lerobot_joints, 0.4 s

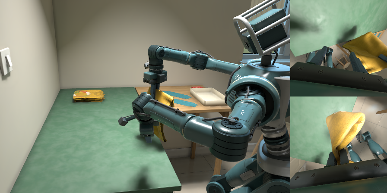R joints 100 -10 -79 58 94 -103 90, 470 109 244, -1 0 -100, -36 -93 0, 10. L joints 74 90 -73 113 122 -67 43, 392 319 172, 18 -60 -78, 39 -69 62, 70. Torso joints 316. Base. Camera 13 1096 616, 43 -84 -33, -88 -47 3
{"right_j1.pos": 99.8, "right_j2.pos": -10.0, "right_j3.pos": -79.4, "right_j4.pos": 57.6, "right_j5.pos": 93.7, "right_j6.pos": -102.8, "right_j7.pos": 89.8, "right_grip.pos": 9, "left_j1.pos": 74.0, "left_j2.pos": 90.2, "left_j3.pos": -73.4, "left_j4.pos": 112.5, "left_j5.pos": 122.0, "left_j6.pos": -67.3, "left_j7.pos": 42.5, "left_grip.pos": 63, "t1.pos": 315.6, "forward.pos": 0.0, "left.pos": 0.0, "turn_left.pos": 0.0}

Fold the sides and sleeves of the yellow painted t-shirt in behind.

{"right_j1.pos": 101.0, "right_j2.pos": -10.0, "right_j3.pos": -79.6, "right_j4.pos": 56.5, "right_j5.pos": 94.6, "right_j6.pos": -103.3, "right_j7.pos": 81.5, "right_grip.pos": 6, "left_j1.pos": 71.7, "left_j2.pos": 91.3, "left_j3.pos": -75.5, "left_j4.pos": 110.3, "left_j5.pos": 132.0, "left_j6.pos": -61.8, "left_j7.pos": 28.7, "left_grip.pos": 63, "t1.pos": 314.6, "forward.pos": 0.0, "left.pos": 0.0, "turn_left.pos": 0.0}
